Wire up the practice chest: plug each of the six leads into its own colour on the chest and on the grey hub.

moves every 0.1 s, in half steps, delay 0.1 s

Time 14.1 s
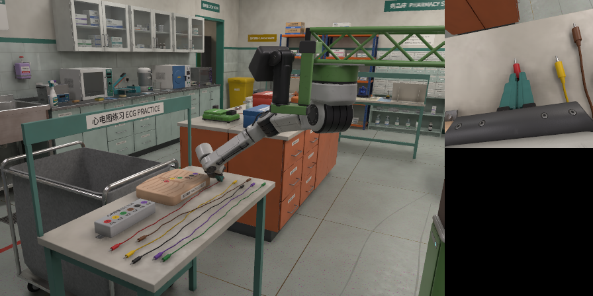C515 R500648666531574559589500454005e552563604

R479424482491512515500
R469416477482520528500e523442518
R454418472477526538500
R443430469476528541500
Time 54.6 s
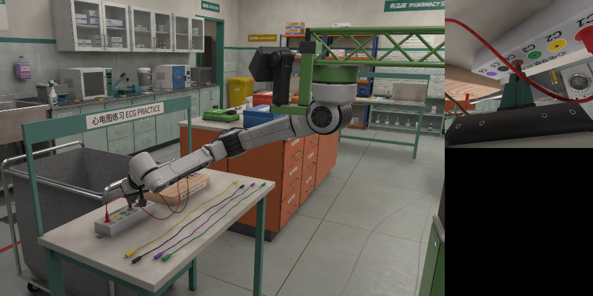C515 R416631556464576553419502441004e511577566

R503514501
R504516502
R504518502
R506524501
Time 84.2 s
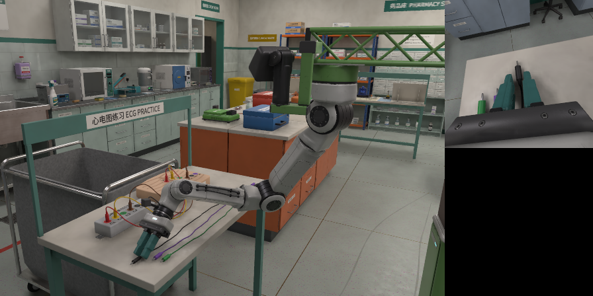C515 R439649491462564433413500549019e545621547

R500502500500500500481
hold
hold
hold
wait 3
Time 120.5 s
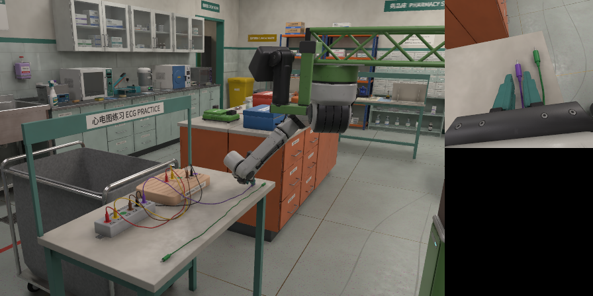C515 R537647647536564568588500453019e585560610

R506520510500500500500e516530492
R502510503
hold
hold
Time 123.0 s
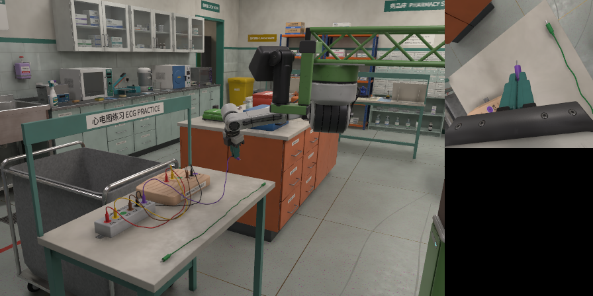C515 R515613649511593535560521423005e593550611

R420466519477526543500
R420478519477526543500
R421486521477526543500
R421492521477526543500e472524496
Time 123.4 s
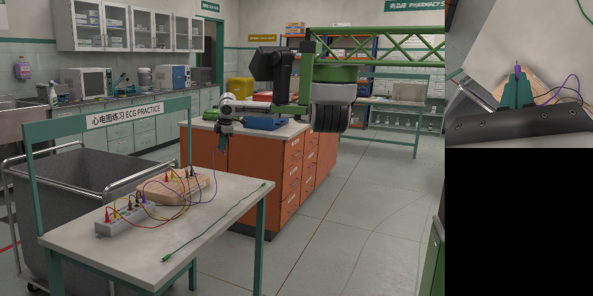C515 R496606653483597516534522409005e586555611

R421492521477528543500
R424492521477528543500
R426498520477526543500
R427506519478526544500
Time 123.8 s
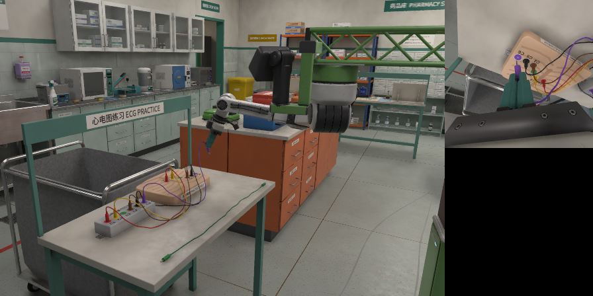C515 R480605658456590506510511401005e579562610

R432522519479526542500
R452556513484520531500e484554482
R474586507489512521500e490554480
R492590503495506510500
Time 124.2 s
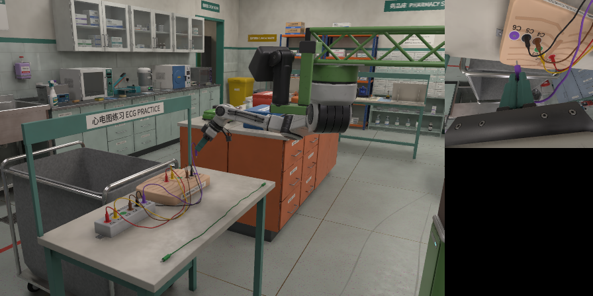C515 R470612661438579503495500400005e575569607

R497574499
R500552500
R502536499
R502520499
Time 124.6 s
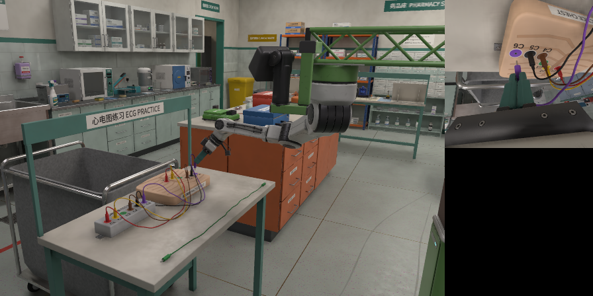C515 R469627661436577503493498400005e573578604

hold
hold
hold
hold
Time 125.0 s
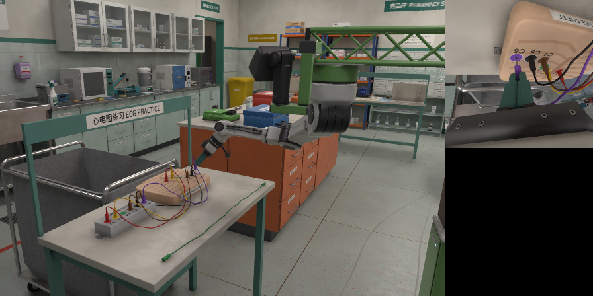C515 R469629661436577503493498400005e572579603

hold
hold
hold
hold
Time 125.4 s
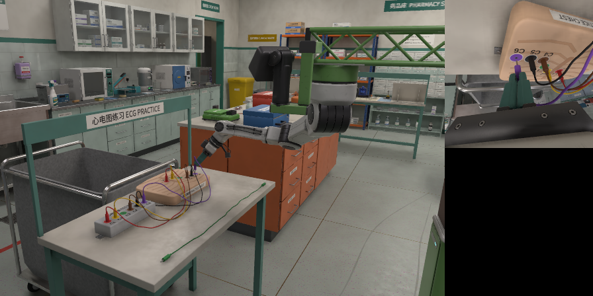C515 R469629661436577503493498400005e572579603

hold
R502502499503500501500
R502504499
R502508499503500501500
R500510500
R500512500
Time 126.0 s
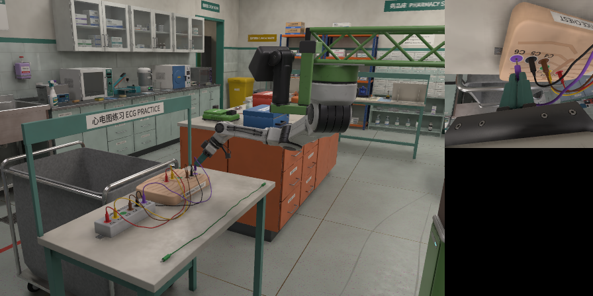C515 R469629661436577504493500400005e573580603

R500512500
R502514499
R501518497
R501518497
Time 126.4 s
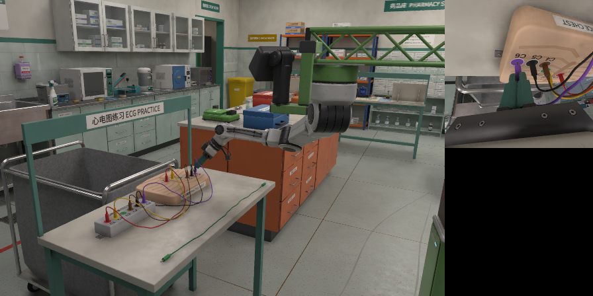C515 R469632661436576504493500400005e573581602

R501520494
R501524494
R501524494
R501522494
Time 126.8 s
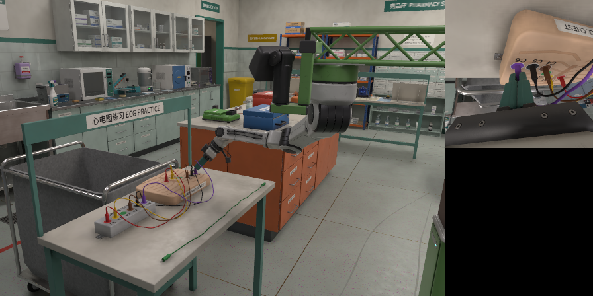C515 R469634660435576505493501400005e573582602

hold
hold
R501514497
R500504500
R500500500
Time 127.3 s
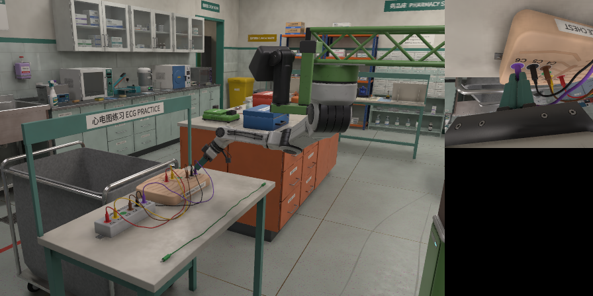C515 R469634660434575505493501400005e573583602

R500496500
R500494500
Re500492504
hold
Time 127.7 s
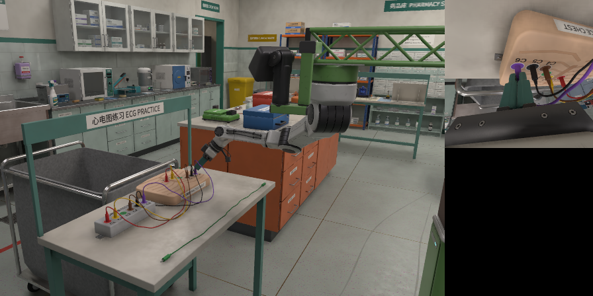C515 R469634660436577504493500400005e572582602

hold
R500494500501500502510
R500494500501500502509
hold
hold
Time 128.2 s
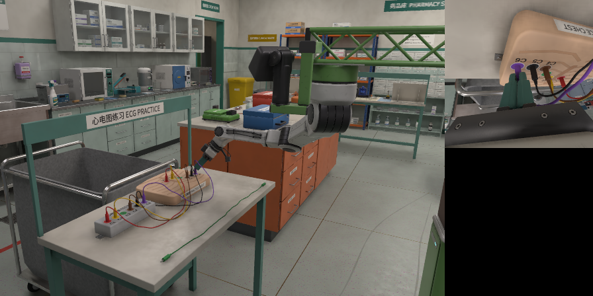C515 R469634660436577504493500400005e572581602

hold
hold
R502500499
R512480500
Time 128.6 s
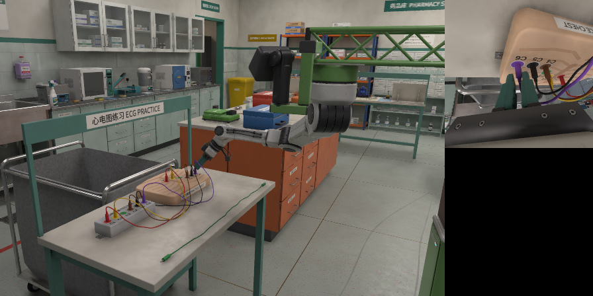C515 R469633661436577505493500400014e572581602

R525456499501500497500
R536436497507494484500
R539426495515488472500e524440527
R545428493522484460500
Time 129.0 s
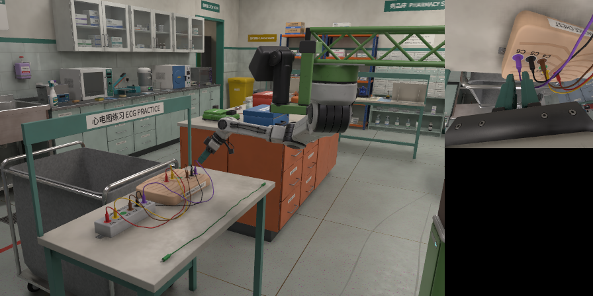C515 R476621660444582506498506400014e578574606

R553440491526484455500
R560456484529484456500
R572472479531482459503
R588492471532478464500e561470507
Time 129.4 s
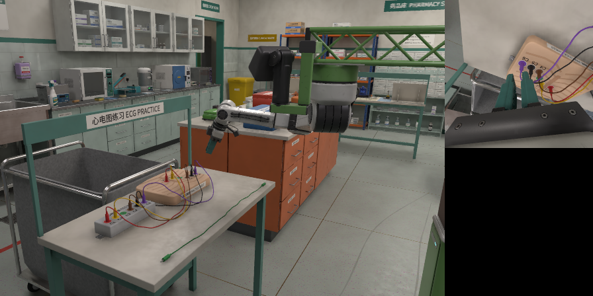C515 R486611657467593518512523403014e582565609

R598506465531472467505
R607516460524464471500
R610524457517458475500
R611530459511458472500e593486482
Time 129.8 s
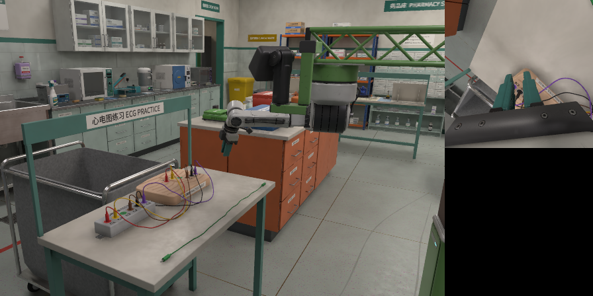C515 R510613649483593532543537417019e603561608

R605532461509462466500e571474486
R594530465511470458500e541470494
R581532468515478453500e513472502
R570530476519484451500
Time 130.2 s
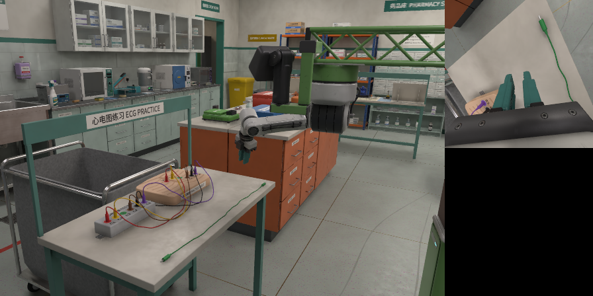C515 R530620641502592539569527433019e614556606

R563532480522488451500
R554538488524490452500
R545548496525490454500
R534556505526488458500
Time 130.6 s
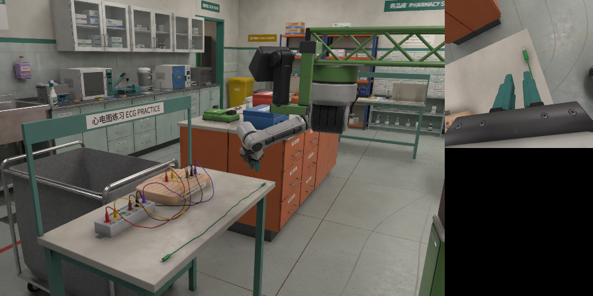C515 R541627639525581553580513442019e609554608

R526560512523486462500
R516554514516490473500
R510542513509494485500
R504522507
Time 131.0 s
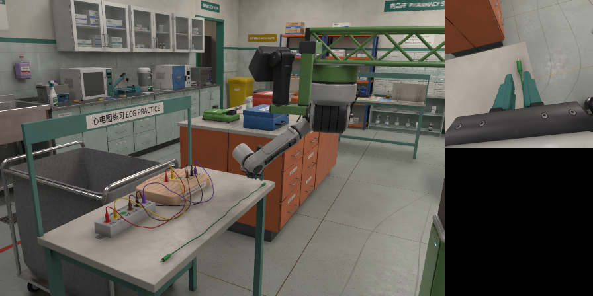C515 R546638641538565566586502449019e599559609

R501508502
R500500500500500500500
hold
hold
R508514516
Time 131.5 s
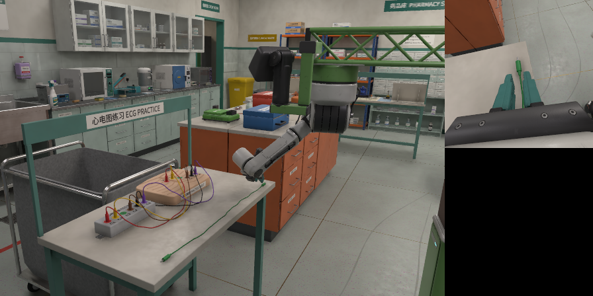C515 R546640642538564567587500450019e597560609

R516528530
R521534534
R517532527498498501500
R511528517
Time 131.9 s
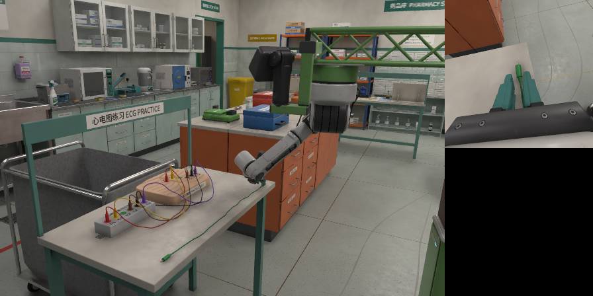C515 R549646647538564567587500450019e598562609

R506520510e506518494
R502510503
R501502502500500500500
R500502500
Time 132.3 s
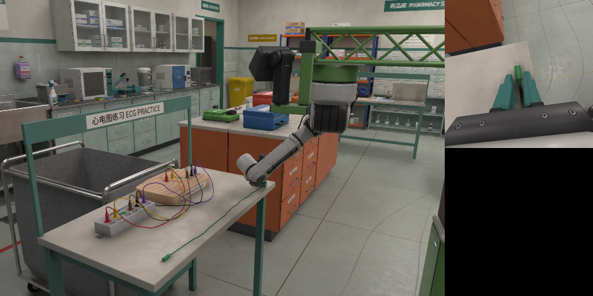C515 R550649649538564567587500451019e599565608

R500502500500500500481
hold
hold
hold
hold
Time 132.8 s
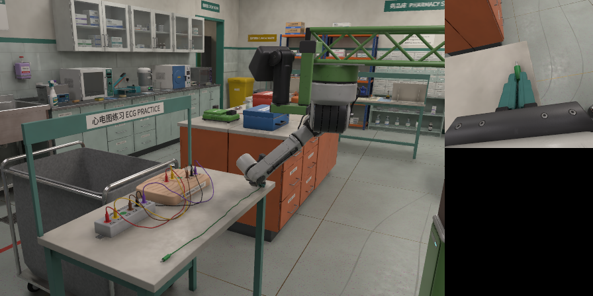C515 R551649649538564567587500450006e599565608

hold
hold
hold
R494478494
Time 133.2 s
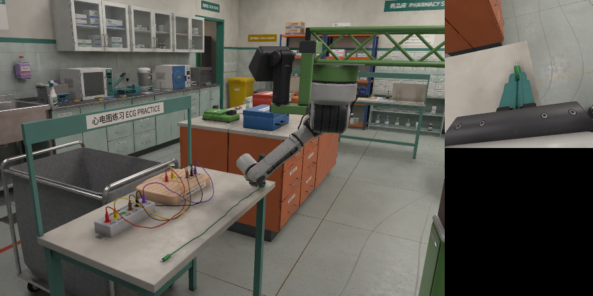C515 R551649649538564567587500451005e599565608

R486450490500504504500
R474424488501514516500
R461416491501526528500
R451412493499534536500
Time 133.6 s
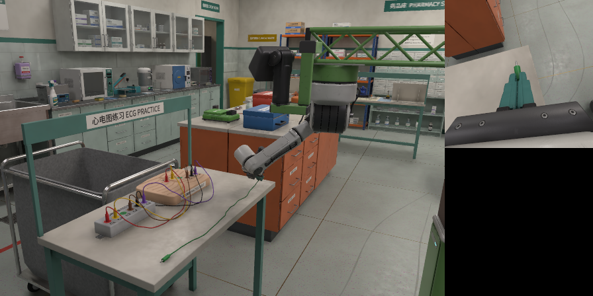C515 R545636647537568563581510443005e601560608

R445414494499536540500
R439420496499536540500e484490505
R432428497501538539500e471470511
R423438498502538541500e460474511
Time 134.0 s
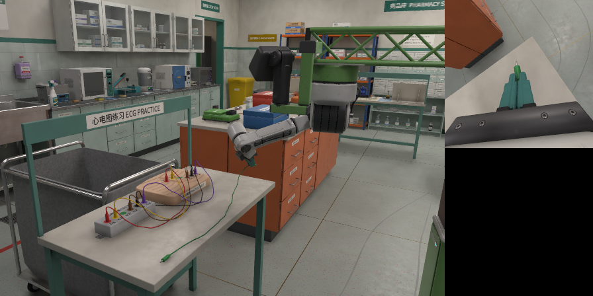C515 R534621646532578555561528426005e600559609

R419446499500536542500e459476509
R416460498500536542500e453480508
R413468500500536542500e449492506
R411478501500536542500
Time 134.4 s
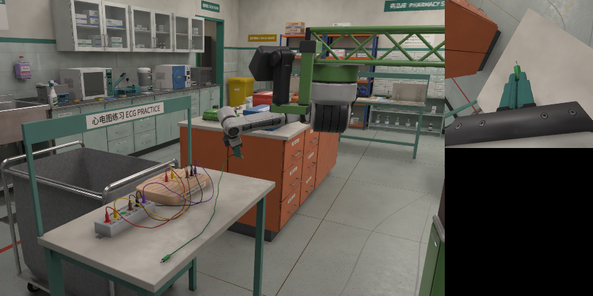C515 R515610646519586547523543413005e589553611

R413484500500536542500
R416490501502536541500
R416490501502536541500
R416490501500536542500
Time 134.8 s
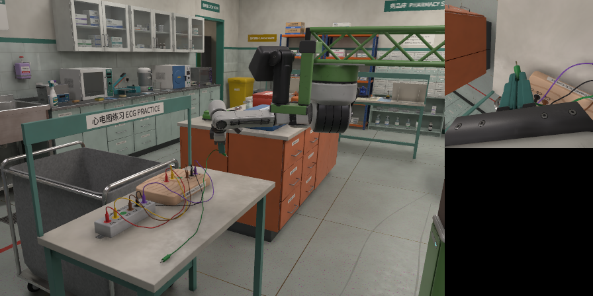C515 R499608646507589545491545411005e581558611

R417490500500536542500e454524491
R419492499500536542500e456524490
R419492499502536541500e455524488
R421494498500536542500e452536483
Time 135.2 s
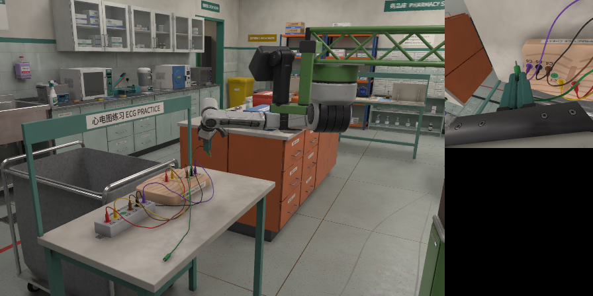C515 R479606646490589545451535420005e569565608

R421492498500536542500e453542477
R424496495500538542500e452540476
R423498494502538541500e454534475
R426506494502536541500e455534474
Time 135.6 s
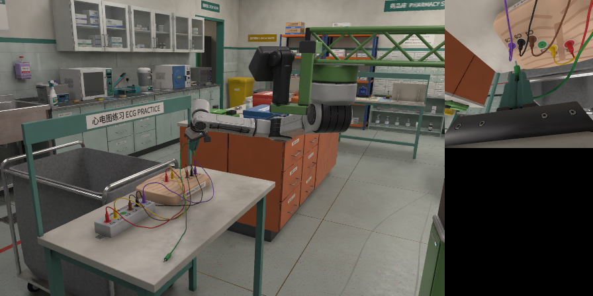C515 R465605645478584549426518436005e561571604

R430520494502534541500e460538470
R450554496501526532500e474548469
R474586495501516521500e488554470
R492590498501508509500e499548475
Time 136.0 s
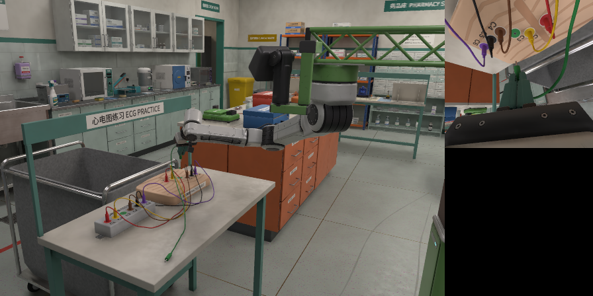C515 R452613644470578555411498454005e553579598

R499572498e500532481
R500552500e502520487
R500536500
R502520499
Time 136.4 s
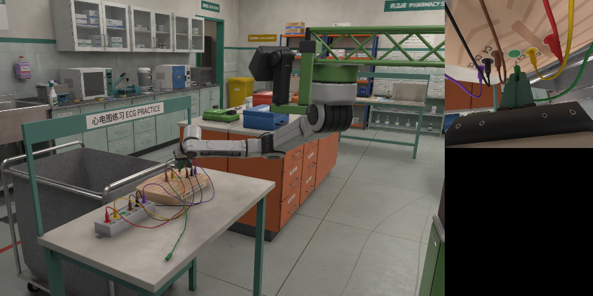C515 R451627644469577556410496456005e553587594

hold
hold
hold
R501502502
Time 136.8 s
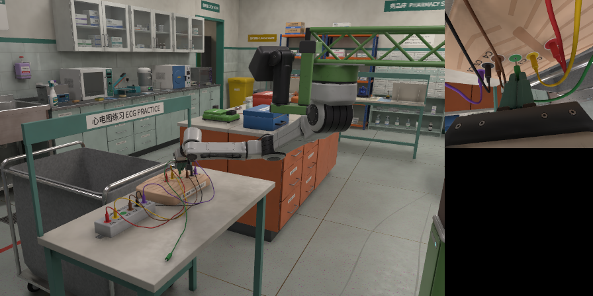C515 R451629644469577556410496456005e553588593

R501506502
R500510500
R499510498
R500510500
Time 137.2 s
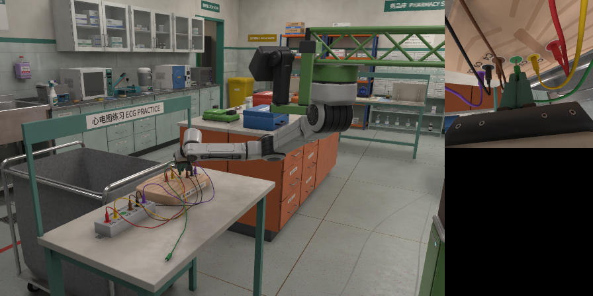C515 R452630644469577556410496456005e553588593

R500512500
R500514500
R502518499
R503520498
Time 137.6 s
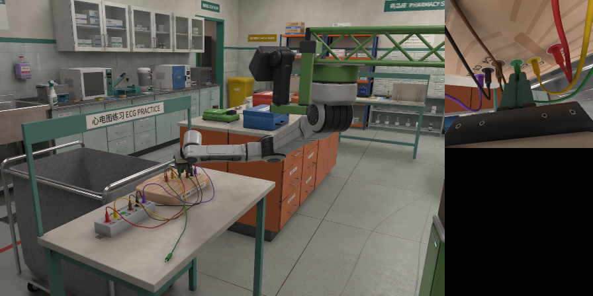C515 R451632644469576557410496456005e553589592

R503522498
R503526498
R503526498
R505522497
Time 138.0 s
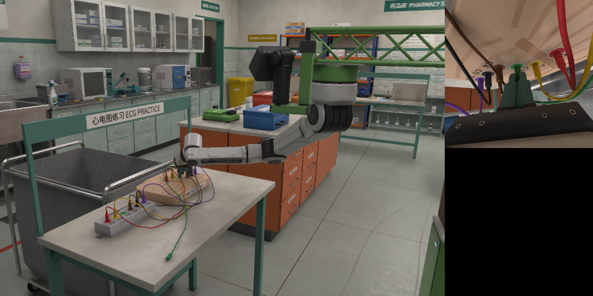C515 R452634644468575558411496455005e553591591

hold
hold
R502514499
R500504500
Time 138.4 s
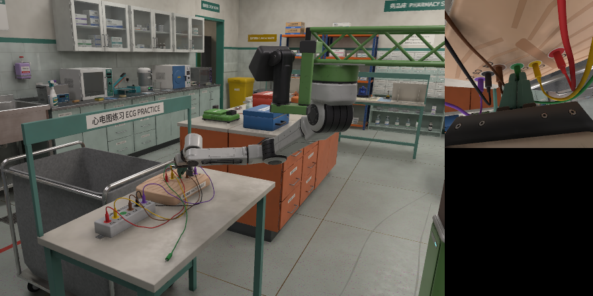C515 R452634644468575558411496455005e553591591

R500500500
R498496501
hold
hold
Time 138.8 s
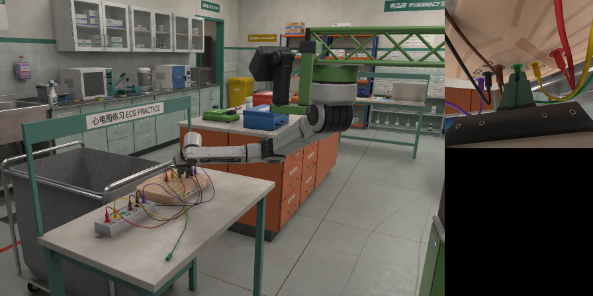C515 R451634644469577556410496456005e552590591

R501496502501500502500
hold
hold
R500496500501500502510
R500496500501500502509e503494505
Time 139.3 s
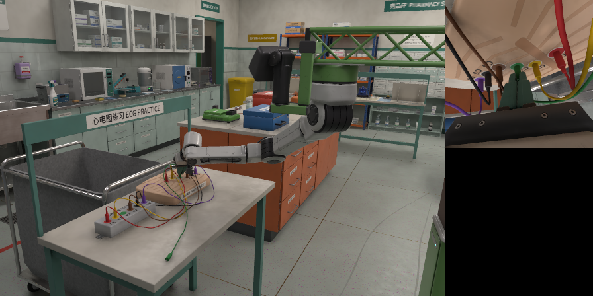C515 R451634644469577556410496456005e552590591

hold
hold
hold
hold
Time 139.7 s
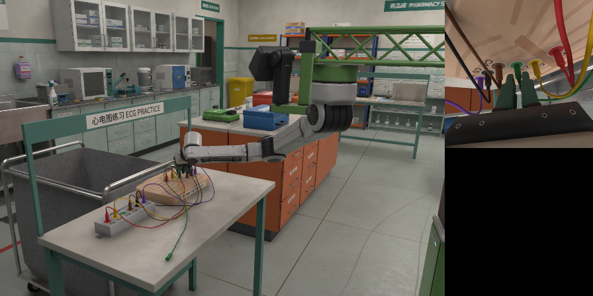C515 R451633644468576556411496456014e553589592

R504488495
R509466485
R515438472492502498500
R522416456479506497500e508472521
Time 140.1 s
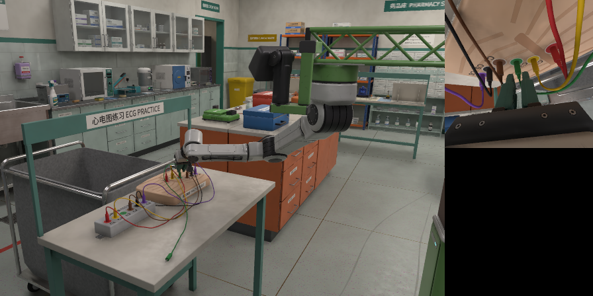C515 R453629642468577556410495456014e554589593

R523412434469508496500e501468521
R522424411462510495500e493476511
R518450390457510496500e487496498
R514474376460512499500e486516485
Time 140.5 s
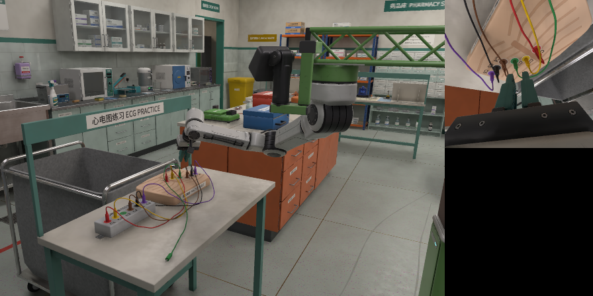C515 R458611624473590536408487464014e554585596

R511496366464512503503e490534476
R508502365471512506500e494544468
R509504370476514508500e497544469
R507504371482516509500e504520488
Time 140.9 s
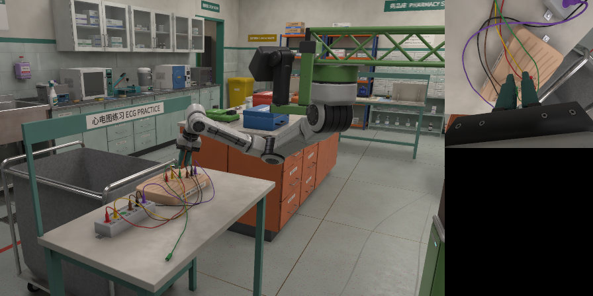C515 R459611600472594520406477475017e553591592

R507506371485518510500e509490511
R510508372486518508500e504472521
R510512369483518503500e491472515
R510516369477516500500e478488499
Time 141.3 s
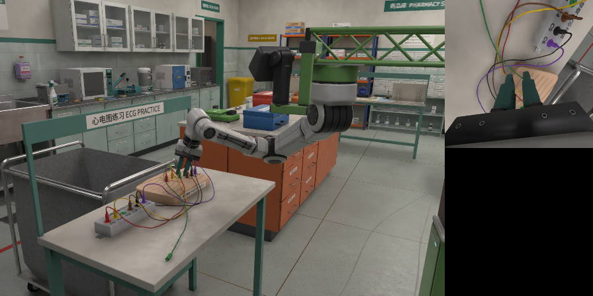C515 R461612573468594514405470490017e554591592

R509518370467514497503e474494493
R507522368458512493500e476514480
R508522373451510490500e482536464
R509524382448506488500e491552456
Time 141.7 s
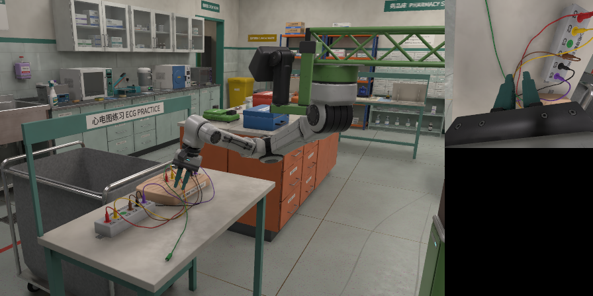C515 R463617543473596489404473509020e549592588

R507524394445502487500e503554456
R506526400443502488500e512556455
R505532402444502490500e518564446
R505542405445502492500e525576430
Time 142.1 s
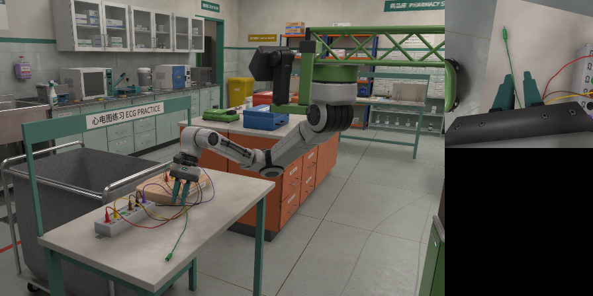C515 R464623521480586453403488519020e550604578

R502554416448502492500
R499568430454504494500
R495568451465506496500
R497558469480504498500
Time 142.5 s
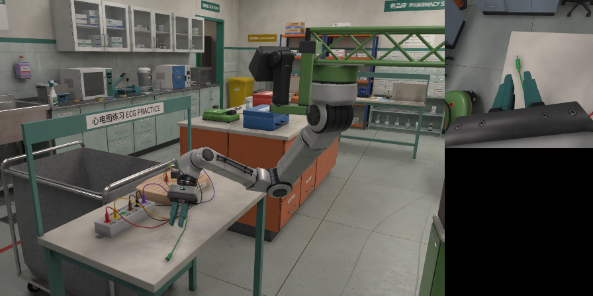C515 R464634507482569429403499523020e555615567

R498536485493502500500
hold
R500502500
hold
